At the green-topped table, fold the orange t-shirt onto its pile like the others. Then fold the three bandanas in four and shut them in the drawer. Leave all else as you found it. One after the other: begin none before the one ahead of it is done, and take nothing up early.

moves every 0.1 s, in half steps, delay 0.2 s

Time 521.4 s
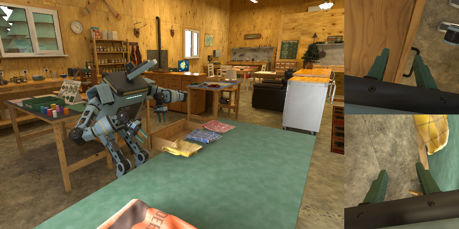C517 R457633553570563467550423460050e348625554 L484633648513599490421516560044e526591712

L570456465490498489503
L570454465492498490500
L570456465492498490500e502470500
L547470476494500492500
L518488492
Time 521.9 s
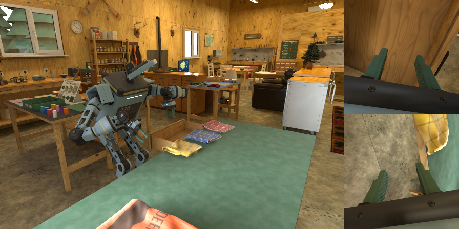C517 R457633553570563467550423460050e348625554 L502622639521596484422527557050e527585714

hold
hold
R531504516 L515512489493502496500
R560506531498502501500 L532524477485506492500
R573508538 L541528473481506491500
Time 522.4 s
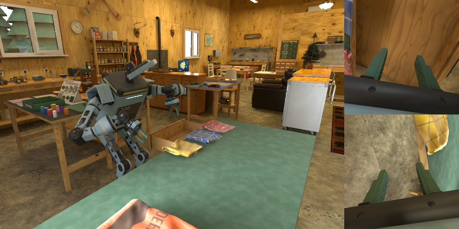C517 R457633553570563467550423460050e348625554 L508618636524595481423531556050e527582714

R573506538498504501497 L541526475481506491500
R571506538 L537524474481508491500
R571506538498502501500 L538524472480508491497
R571508538498502501500 L538526472480508491500
R571508538500502502500 L537524474482508489500
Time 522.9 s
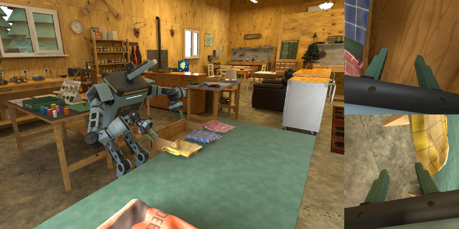C517 R478635563569563464550423460047e378635560 L519625628530588463430547554050e526590721

R569508537500502502500 L539524474482506489500
R569506537498502501500 L537524474481506491500e496516518
R569506537498504501500 L537524474481508491500
R571506538 L539522474480508491500
R571508538498502500500 L537524474480506491500
